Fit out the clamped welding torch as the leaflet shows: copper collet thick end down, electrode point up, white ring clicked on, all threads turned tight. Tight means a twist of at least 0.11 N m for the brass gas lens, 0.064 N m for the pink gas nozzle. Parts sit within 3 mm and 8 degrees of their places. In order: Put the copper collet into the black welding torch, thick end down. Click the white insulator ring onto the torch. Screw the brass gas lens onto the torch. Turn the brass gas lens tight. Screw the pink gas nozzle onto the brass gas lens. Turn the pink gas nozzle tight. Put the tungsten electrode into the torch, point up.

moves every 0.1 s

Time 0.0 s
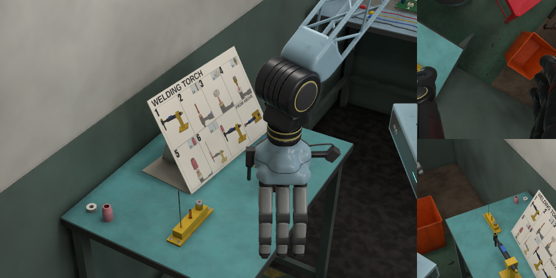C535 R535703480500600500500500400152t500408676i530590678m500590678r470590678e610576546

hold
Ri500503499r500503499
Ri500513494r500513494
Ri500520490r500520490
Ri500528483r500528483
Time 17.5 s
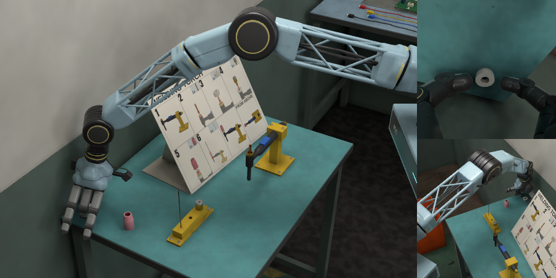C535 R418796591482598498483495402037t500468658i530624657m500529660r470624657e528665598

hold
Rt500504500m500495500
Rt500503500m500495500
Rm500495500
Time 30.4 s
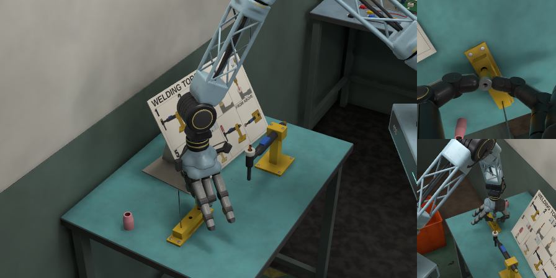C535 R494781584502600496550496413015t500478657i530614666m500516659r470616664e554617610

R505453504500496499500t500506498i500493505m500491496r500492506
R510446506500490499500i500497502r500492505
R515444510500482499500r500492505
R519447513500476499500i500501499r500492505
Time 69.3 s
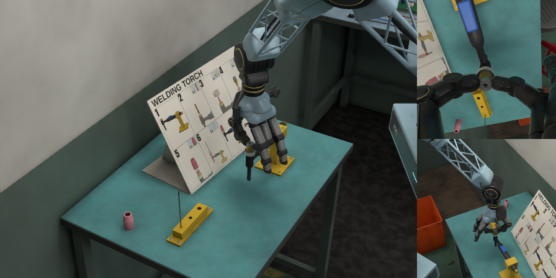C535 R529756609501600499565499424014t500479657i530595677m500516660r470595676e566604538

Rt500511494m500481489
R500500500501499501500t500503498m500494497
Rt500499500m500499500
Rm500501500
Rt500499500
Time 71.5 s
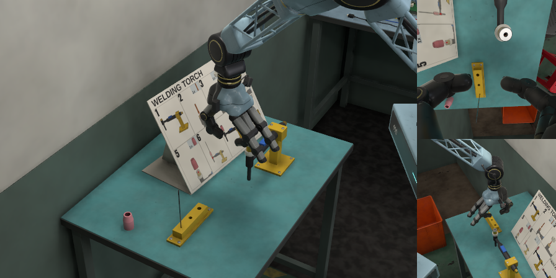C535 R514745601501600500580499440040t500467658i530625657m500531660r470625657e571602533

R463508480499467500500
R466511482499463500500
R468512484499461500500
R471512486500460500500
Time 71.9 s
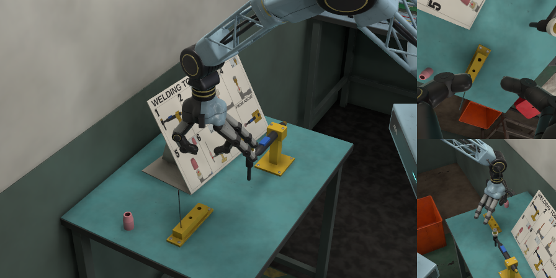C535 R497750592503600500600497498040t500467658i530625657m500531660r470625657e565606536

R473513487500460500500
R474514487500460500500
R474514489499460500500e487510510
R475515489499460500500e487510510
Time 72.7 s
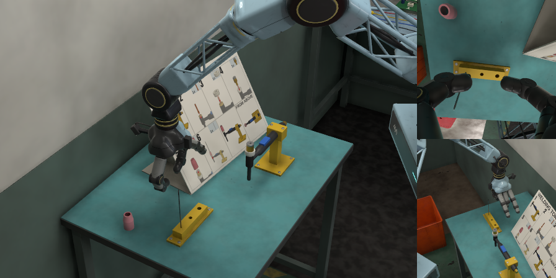C535 R476763583503600504543496590040t500467658i530625657m500531660r470625656e553616545

R468520488501462501500
R465521490501465501500
R462522490500470501500
R463523492500477501500
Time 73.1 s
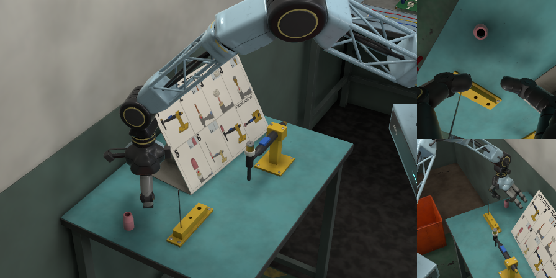C535 R459773577500600505487495599040t500467658i530625657m500531660r470625656e544627550

R467523494500485501500
R473520495500492501500
R480516497500496501500
R486512498
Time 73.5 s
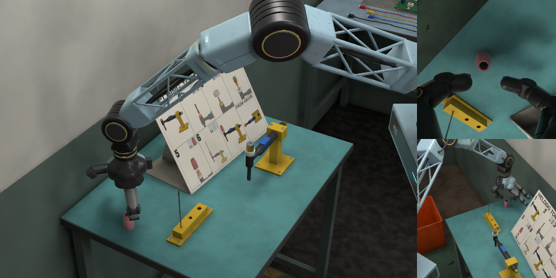C535 R448781575500600506474495596040t500467658i530625657m500531660r470625656e537639552

R491507498
R496504499
R499501500
hold
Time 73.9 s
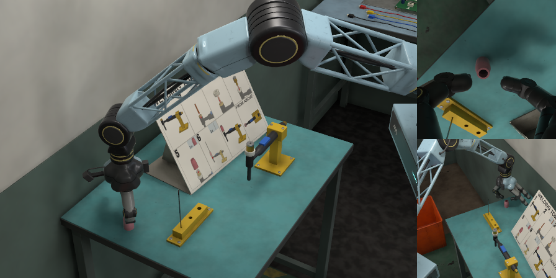C535 R446783575499600505475494597040t500467658i530625657m500531660r470625656e536642552

hold
R500505499
R499510498
R499516498
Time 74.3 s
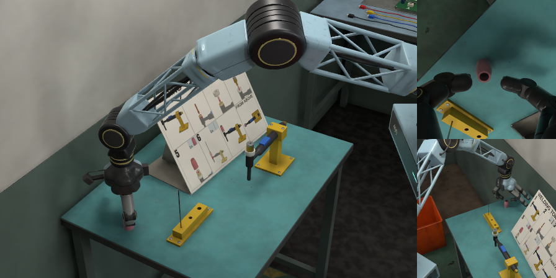C535 R446786575499600505475494597040t500467658i530625657m500531660r470625656e535643552

R500518499
R500518500
R500516500
R500512500
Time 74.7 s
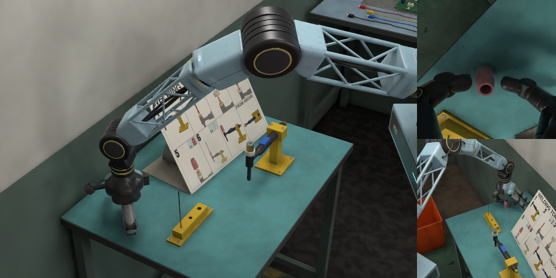C535 R446793574499600505475495597040t500467658i530625657m500531660r470625656e533649552

R500507500
hold
hold
hold
R501500501500499500500t500502500m500499500
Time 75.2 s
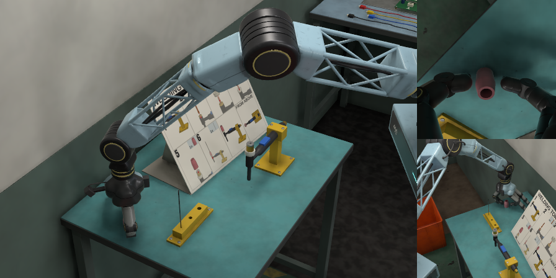C535 R446795574499600505475494597040t500467658i530625657m500531660r470625656e532650552

Rt500506500m500495500
R500500500500499500500
R500500500m500495500
Rt500503500m500495500
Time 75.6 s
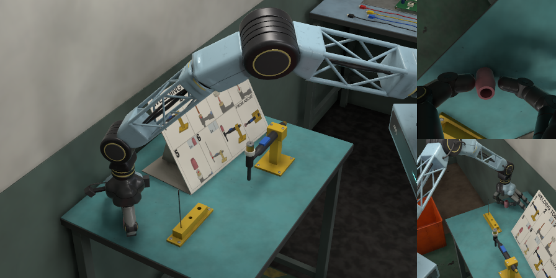C535 R446795574499600505473494596031t500472658i530625657m500526660r470625656e532650553

Rm500496500
Rt500497500m500496500
Rm500496500
Rt500500499m500499499r500500501
R500499500t500504499i500496504m500496498r500497503
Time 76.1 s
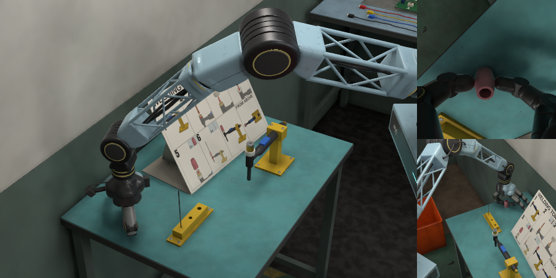C535 R446795575499600505473494596027t500471658i530625657m500521660r470625656e532650553

R500495500t500507498i500493506m500493497r500493506
R500488500500501500500i500493506m500492497r500493506
R501477500t500507498i500492506m500491497r500492506
R503467501500498500500i500492506r500492506
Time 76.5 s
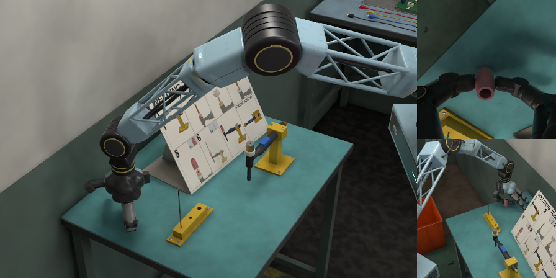C535 R446790575499600505474494596023t500473658i530617663m500520659r470618663e534646552

R510459504500490500500i500492506r500492506
R517457507500482500500i500492505m500491496r500492505
R523460510500473499500i500492505r500492505
R526466511500466499500i500492505r500492505
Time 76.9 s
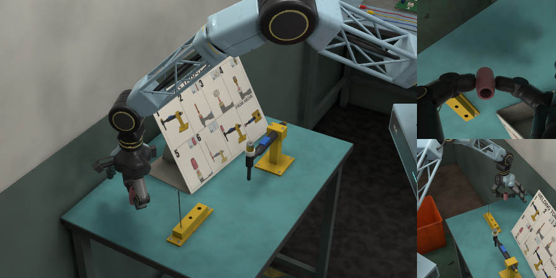C535 R451774577497600505456494590023t500474658i530608669m500520659r470609669e542629557

R527475511500461499500i500492505r500492505
R527481511500459499500r500492505
R525485510500459499500
R523487509500459499500
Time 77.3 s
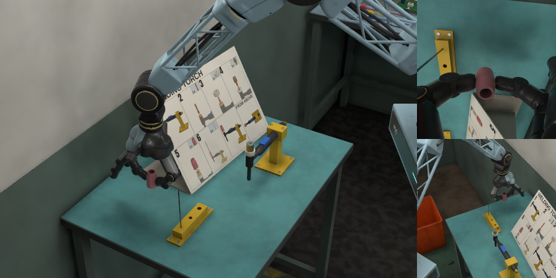C535 R464763582495600503410494543023t500474658i530600675m500520659r470599675e551614569

R522488509500458499500
R520487509500457499500
R519487508499458499500
R518487507499458499500
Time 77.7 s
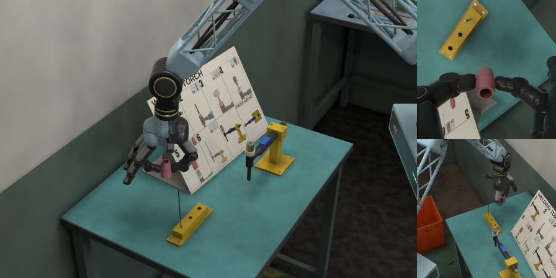C535 R473758585494600499402494480023t500474658i530600675m500520659r470598676e558605583

R518487507500457499500
R517487507500457499500
R517488507500458499500
R517488507500458499500
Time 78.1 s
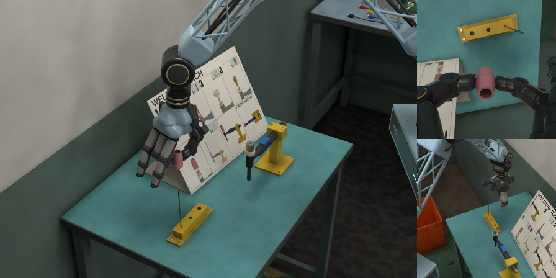C535 R481752588496600497435495424023t500474658i530599675m500520659r470598676e565601595

R518488507499458499500
R518487507499457500500
R519488509500457500500
R520489508500458499500
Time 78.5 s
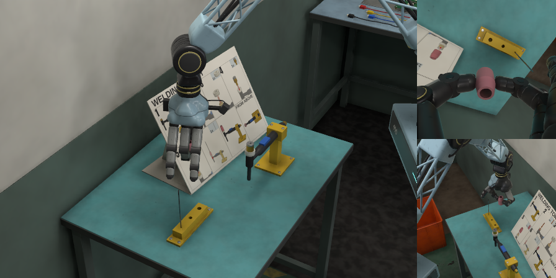C535 R489747591499600495494495400023t500474658i530599675m500520659r470598676e572597606

R520490508500458499500
R521489510500458499500
R524489510500458499500
R526490510499458500500
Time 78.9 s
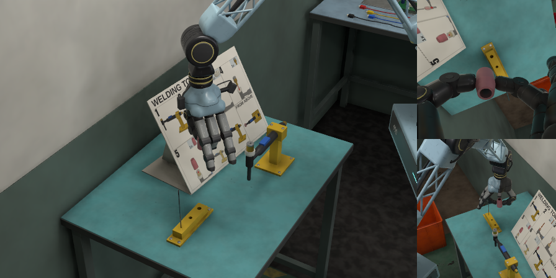C535 R497743595502600496548495413023t500474658i530599675m500520659r470598676e580595615

R528493512499459500500
R531494514500461499500
R535497515500464499500
R538502515500468499500
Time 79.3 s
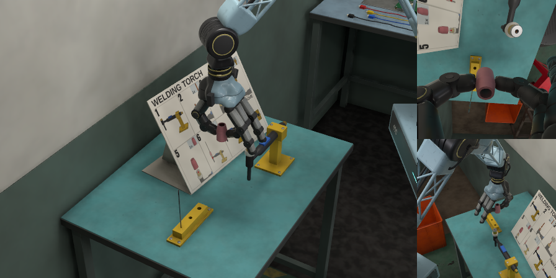C535 R512740601505600498592495462023t500474658i530599675m500520659r470598676e591591623

R536508515500476500500
R532512513500484500500
R525513510500491499500
R518511507500496499500
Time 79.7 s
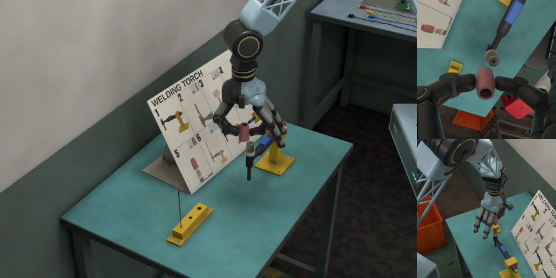C535 R526744606505600499599495489023t500474658i530599675m500520659r470598676e598590627

R512509505
R507505502
R503502501
R501501501
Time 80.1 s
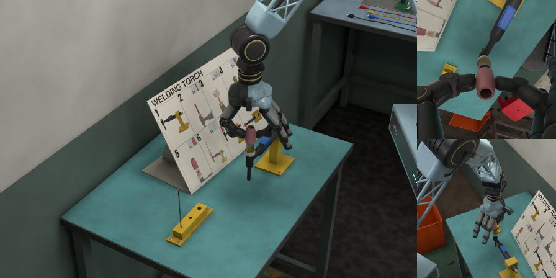C535 R529747608505600499599495490023t500474658i530599675m500520659r470598676e599590628

hold
hold
hold
R500500501
R500501503499499501500
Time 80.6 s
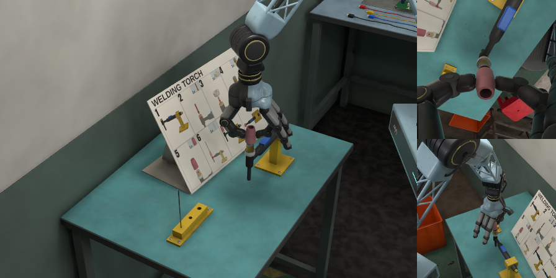C535 R529747608505600499599495490023t500474658i530599675m500520659r470598676e598590628

R500502503
R501503502500500501500
R500504501
R500505500
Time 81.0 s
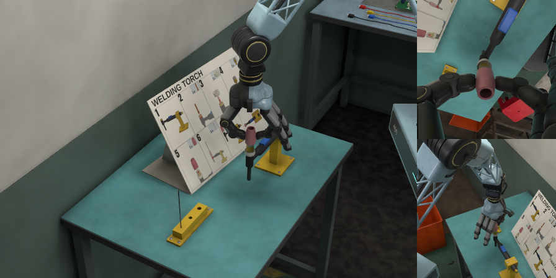C535 R529748609504600499599496490023t500474658i530599675m500520659r470598676e599590629

R500505500
R500505500
R500505499
R500505500
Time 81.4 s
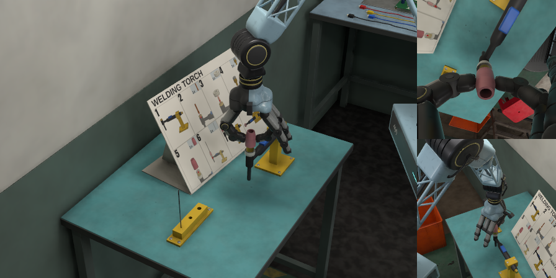C535 R529751609504600499599496490023t500474658i530599675m500520659r470598676e597591630

R500505500
R500505500
R500505500
R500504500
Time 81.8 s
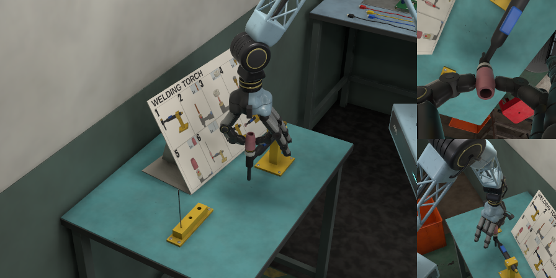C535 R529753609504600499599496490023t500474658i530599675m500520659r470598676e595593630

R500502500
R500501500
hold
R500499500
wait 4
R500499500500503501500
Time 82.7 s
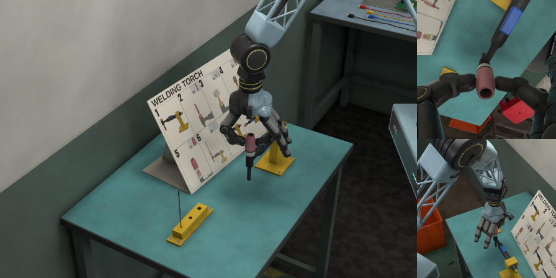C535 R529754609504600499599496490023t500474658i530599675m500521659r470598676e595593630

R500499500500507502500
R500499500501511502500
R500500500501514502500
R500500499500516502500
